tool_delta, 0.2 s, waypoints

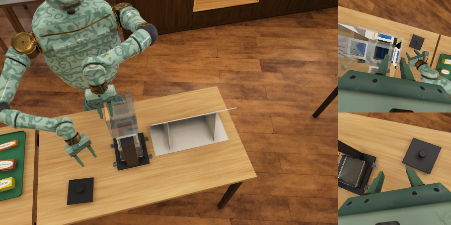R -387 1194 505, 37 84 -39, -73 0 -68, 60. L -250 897 578, 8 94 -33, -97 0 -24, 30. Base. Camera 2109, 1 84 55, 100 -1 0

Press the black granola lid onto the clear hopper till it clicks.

R500519504500500500500 L505500484501500501500 B500500500
